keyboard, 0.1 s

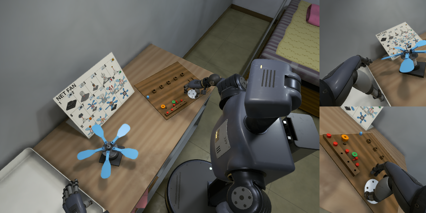R 263 1045 832, -1 100 1, -86 -1 51, 58, tips 15 10 125, 24 83 126, 6 84 125, -10 40 66, -22 39 60. L -292 937 182, -10 82 56, 60 50 -62, 96, tips 15 12 123, 21 -106 124, 4 -106 125, -13 -107 122, -28 -104 102. Base. Camera 1088, 4 82 57, 100 -5 0

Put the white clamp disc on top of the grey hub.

R> f1 w1
